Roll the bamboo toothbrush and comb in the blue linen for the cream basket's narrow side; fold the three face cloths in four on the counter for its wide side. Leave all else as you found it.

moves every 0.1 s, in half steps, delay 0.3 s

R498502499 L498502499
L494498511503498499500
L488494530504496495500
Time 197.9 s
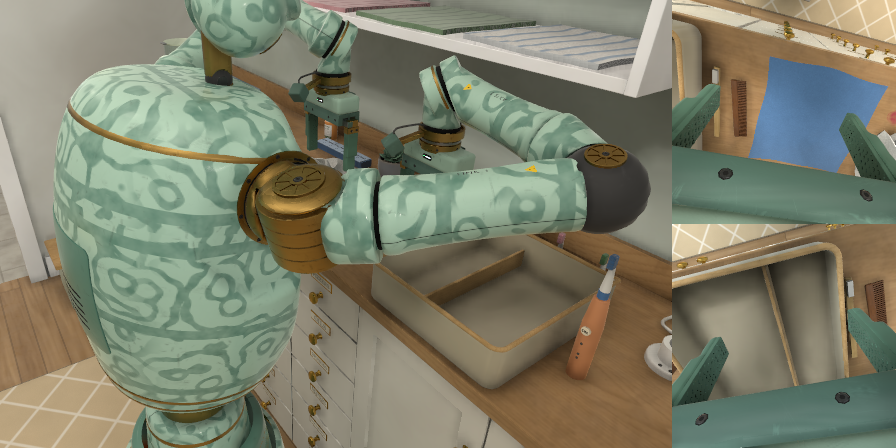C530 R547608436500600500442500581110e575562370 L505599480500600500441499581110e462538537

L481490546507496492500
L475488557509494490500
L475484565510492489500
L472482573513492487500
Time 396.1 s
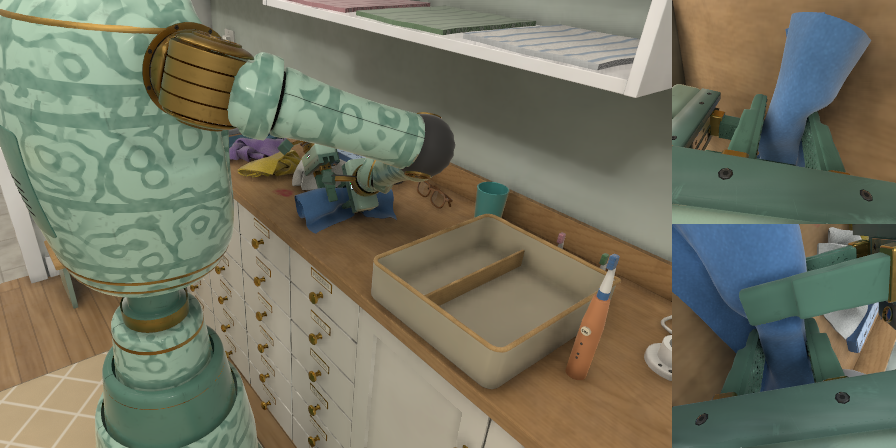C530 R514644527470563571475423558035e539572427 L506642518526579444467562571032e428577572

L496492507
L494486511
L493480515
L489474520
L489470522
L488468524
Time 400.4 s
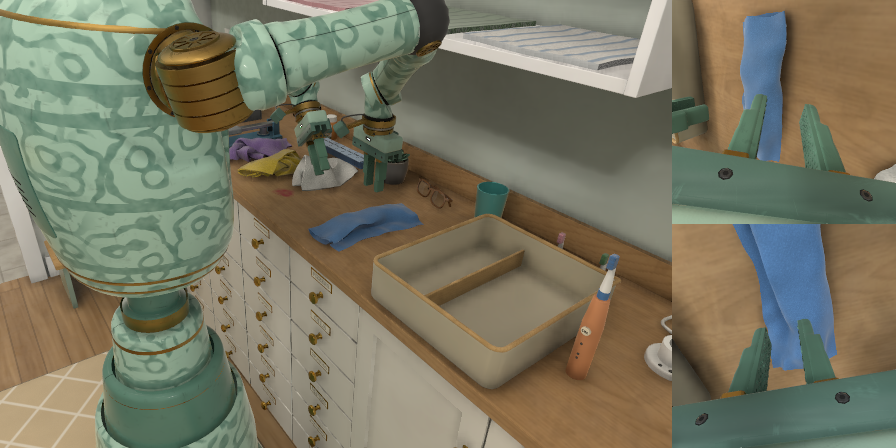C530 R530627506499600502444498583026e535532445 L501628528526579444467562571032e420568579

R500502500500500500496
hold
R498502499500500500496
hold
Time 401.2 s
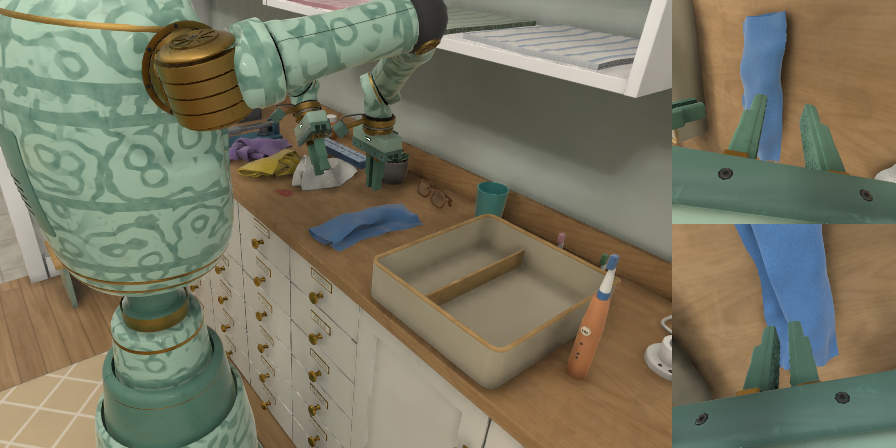C530 R530627505500600501444499583004e534532445 L501628528526579444467562571032e420568579

R500502500 L491504482509494499505
L489502475511492497500
L486504472513492498506
L485506468515490499500
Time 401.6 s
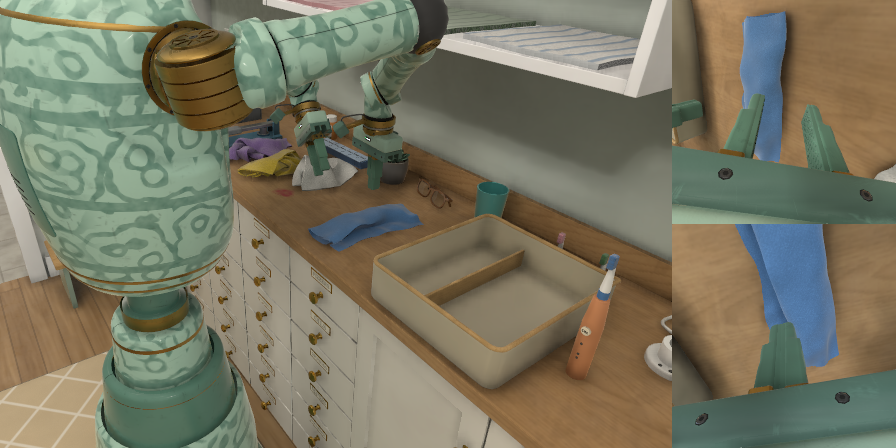C530 R530627505500600501444499583000e534532445 L500628527527580446466560572040e419567579

L484506465516490497508
L484506459518488497500
L484506457520488498508
L486508453522486497500
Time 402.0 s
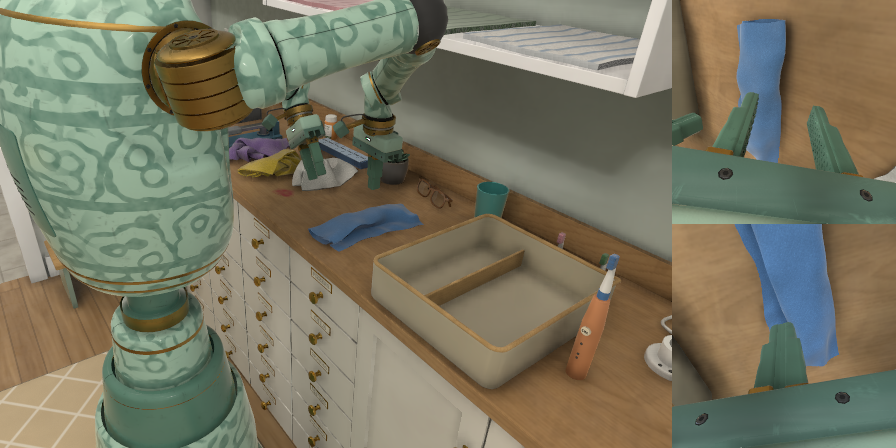C530 R530627505500600501444499583000e534532445 L497629521532585457462553576054e420565579

L486510451525486495508
L490512453523486495500
L493514451523486495507
L495516452523488495500
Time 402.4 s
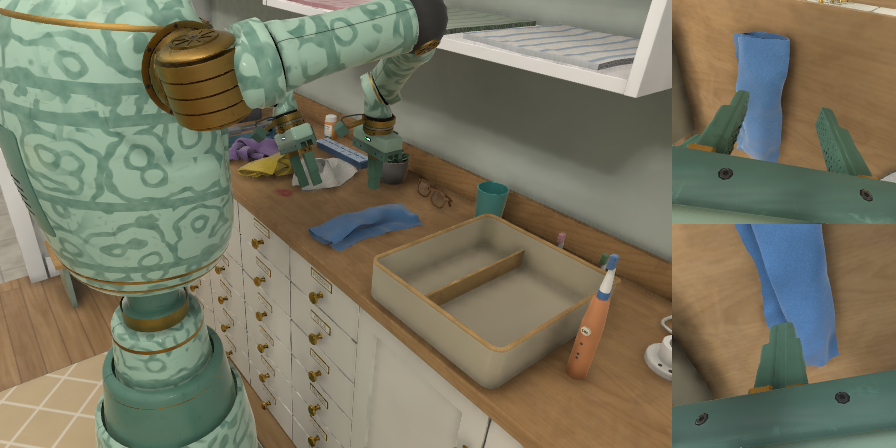C530 R530627505500600501444499583000e534532445 L494630511537589474456542579070e427565576

L496518454521490494505
L497520457519490494500
L498520461518490495504
L500518466516492497500
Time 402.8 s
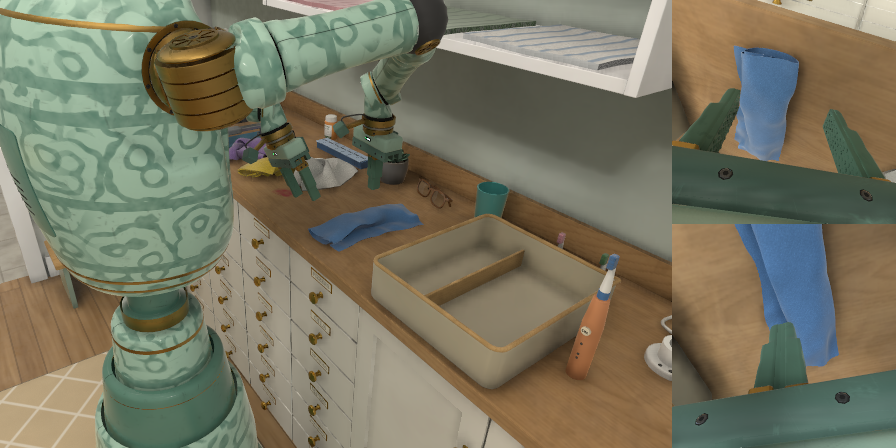C530 R530627505500600501444499583000e534532446 L493633501543590493450530581082e440571567

L501516471514494496500
L502510482e505536472
Le468564488
L497504501500498500500e451578490
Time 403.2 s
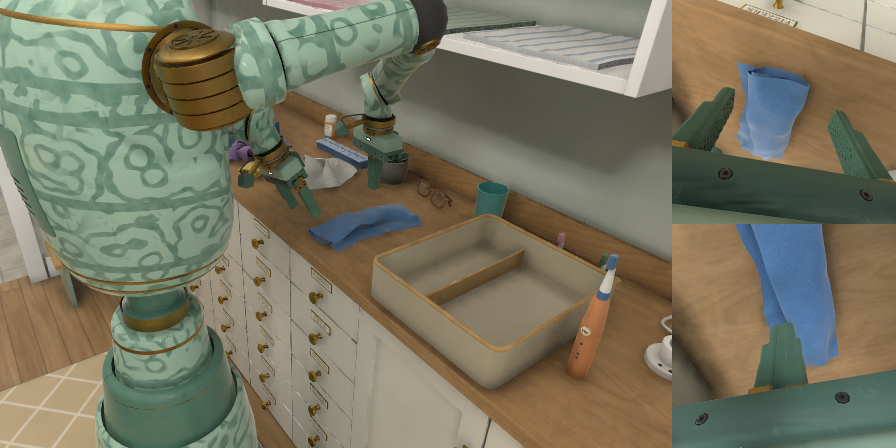C530 R530627505500600501444499583000e534532445 L493636493546588508445521581086e450575556

Le447580483
Le445576476
Le445572468
Le446570459
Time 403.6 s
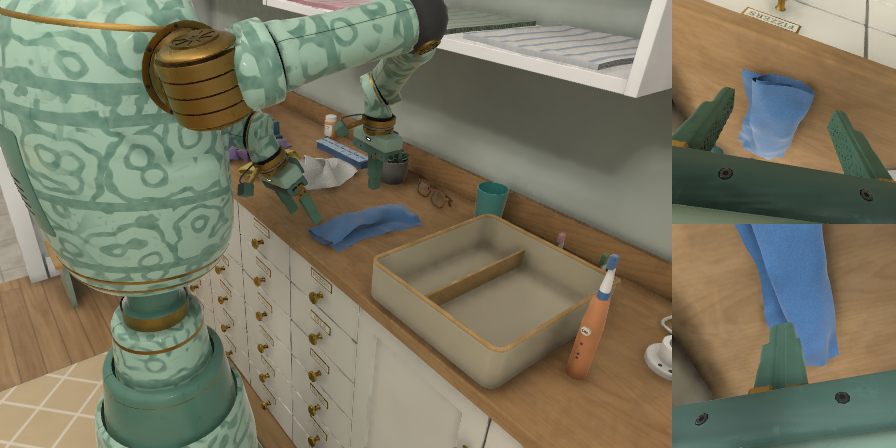C530 R530627506500600501444499583000e534532445 L493637492546588510444520581086e441592553

Le448564452
L500504500e449560444
Le451556438
Le453548432
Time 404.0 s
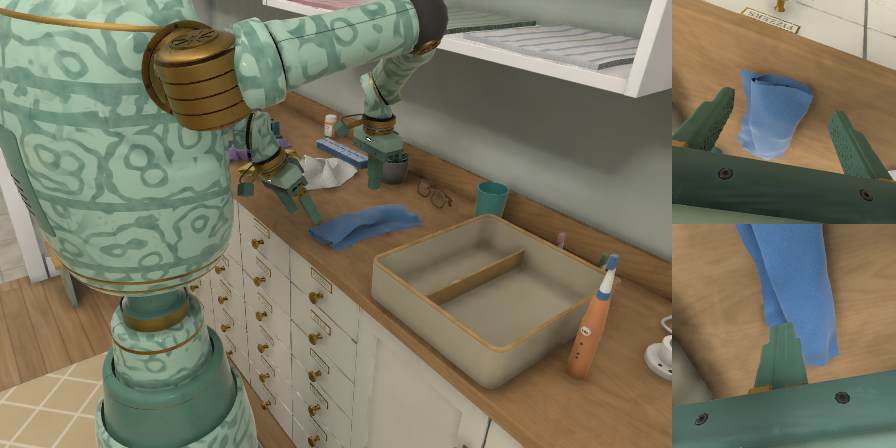C530 R530627505500600501444499583000e534532445 L493637492546588510444520581086e429607545

Le454542426
L499504497500500500504e459536426
L499508491504498499500e476524438
L501512484509496497500e496512459
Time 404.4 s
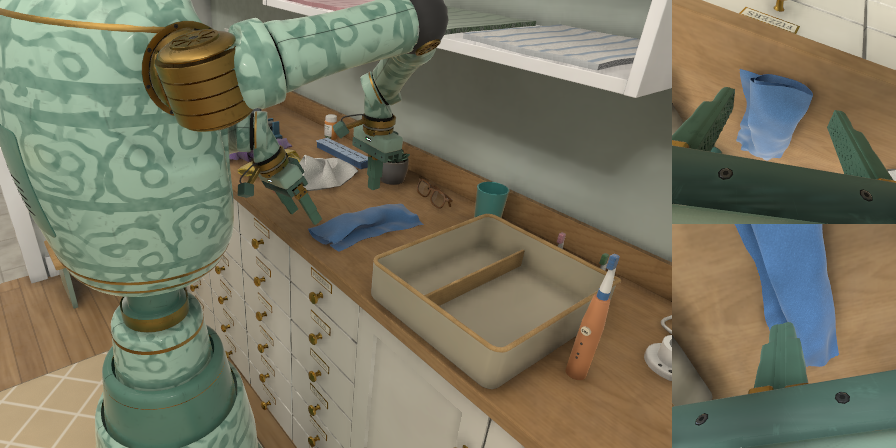C530 R530627505500600501444499583000e534532445 L493637492546588510444520581086e418618531

L503508484
hold
hold
hold
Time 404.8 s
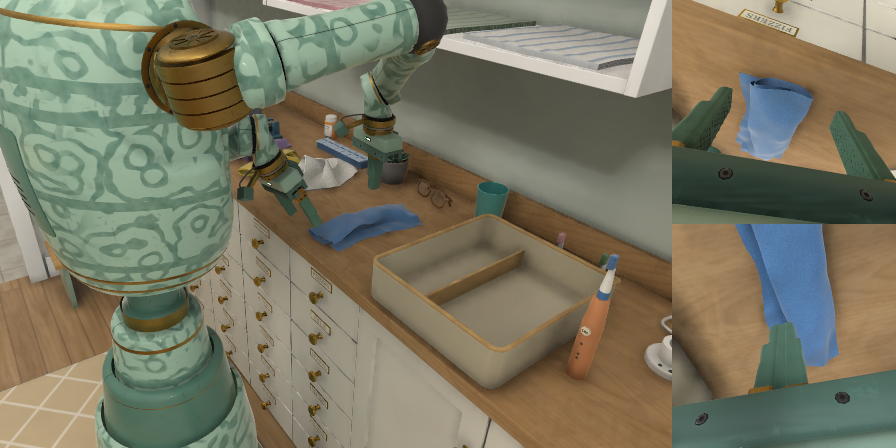C530 R530627505500600501444499583000e534532445 L493638490547587514443518580090e415621522

R506498494504502501508 L507500504501500504500
R514496488509504505511 L515498511499500510500
R518494485511506506500 L519498512496502513500
R518496485512506508519 L520498515496502513500
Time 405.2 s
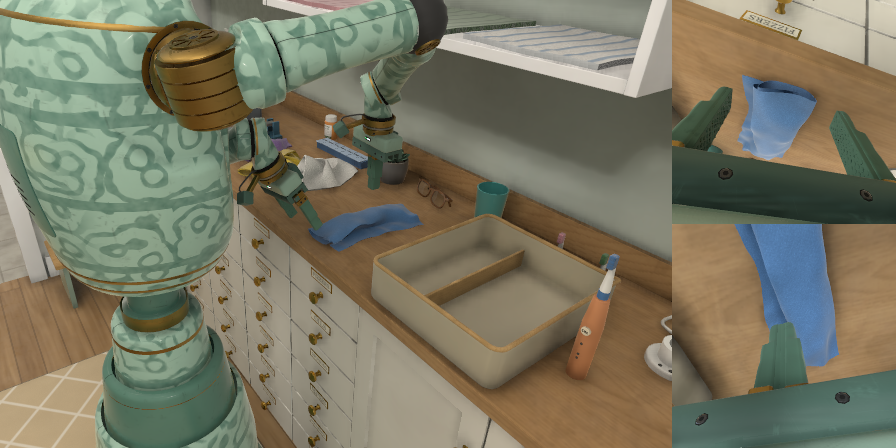C530 R530627505499600502444498583000e535532444 L494638490546588514443517580090e416621521

R520494483514508509500 L522496518495502515500
R521494480514508509530 L525498519494502517500
R523494480518508510500 L531500522496502520500e545484479
R521498480519510512505 L532502525495502522500e550480481
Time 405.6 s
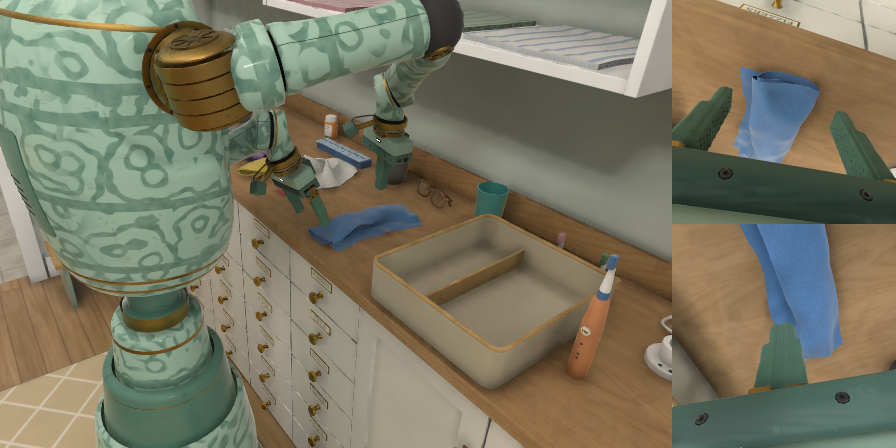C530 R534625502494599511449487585010e539532435 L498637494536592511442513581090e421620518

R520500477521508513500 L536502526493502521500
R518502476524506512506 L538504525494502519500
R518500478524506510500 L542508526494502517500
R513502479524504512505 L544512527493502515500
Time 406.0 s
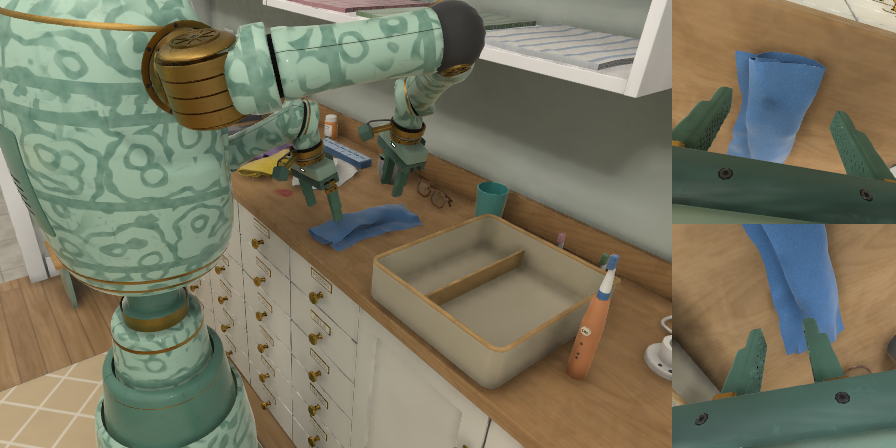C530 R539624497487596525456471585035e543536421 L505637499522597507442507581090e431616515

R512502483524504512500 L543514524494500513500
R512504483522504509504 L539516521496500513500e548462522
R509506484520504509500 L531516516496500511500e541464522
R506506487518504508500 L524518512495500509500
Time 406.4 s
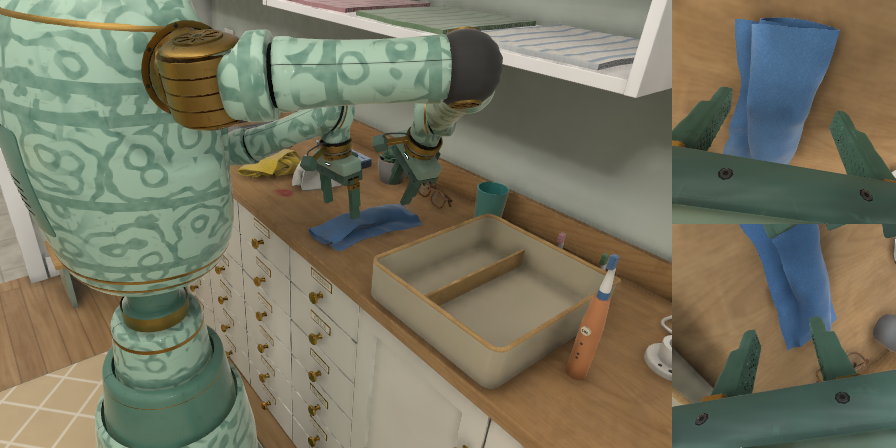C530 R543624493480588543463453580046e545542406 L515639505509600502442504581090e443609516

R506506489517502507500 L518520508496500505500
R503506490515502507505 L513522506499500502500
R502506492513502506500 L510526503
R502506494511502506500 L508526501
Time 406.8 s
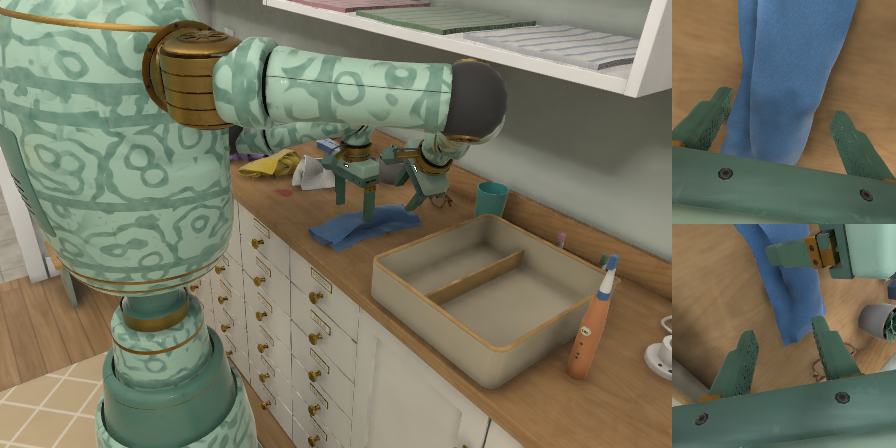C530 R544625490477580555468440573050e544549396 L521642508501600498442502581090e450602519

R501504496507502504500 L504518501
hold
hold
hold
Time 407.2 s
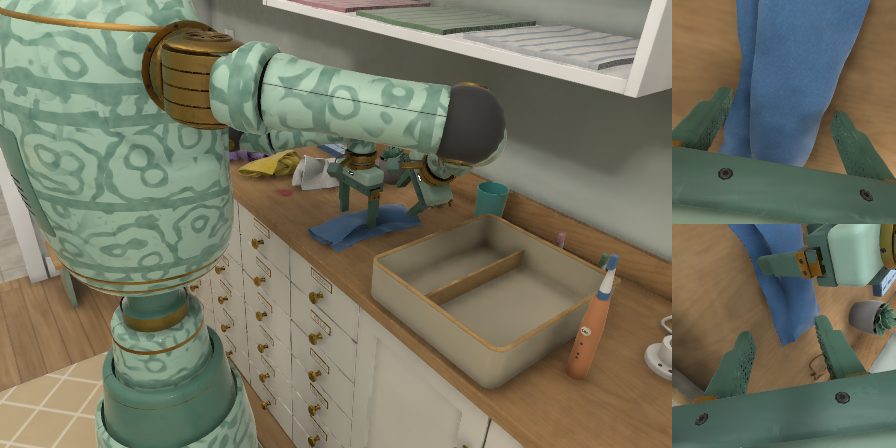C530 R545626488474574562472433569055e543553392 L522647508501600499442502581090e451602519

L500504500
L500510500
L497512501
L497514503
L499514502
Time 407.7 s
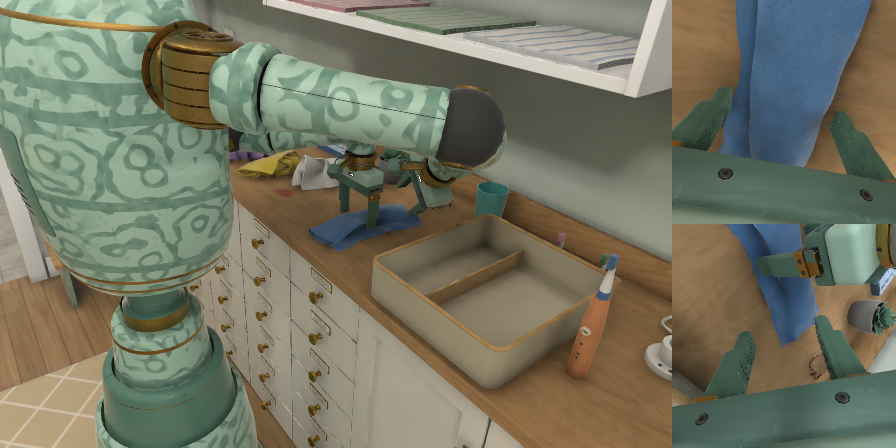C530 R545626488474574562472433569055e543553392 L522647508501600499442502582090e451602519

L499514502
L500512500
L500514500
L500514500
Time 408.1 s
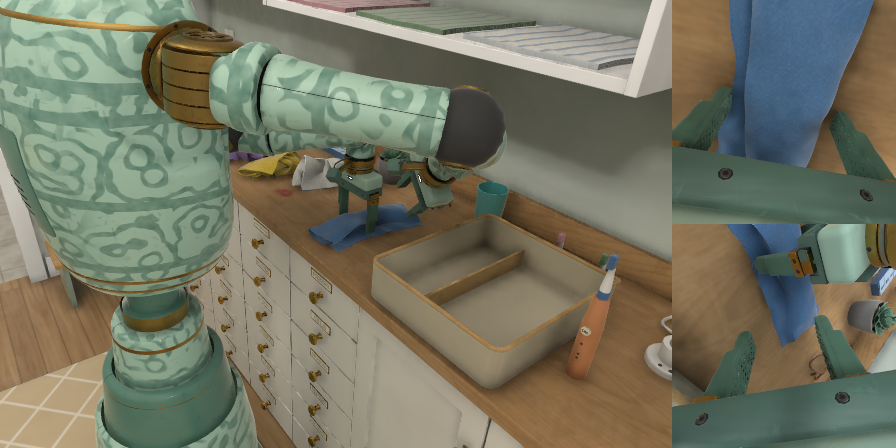C530 R545626488474574562472433569055e543553392 L522650509501600499442502581090e450602520

L500512500
hold
hold
hold
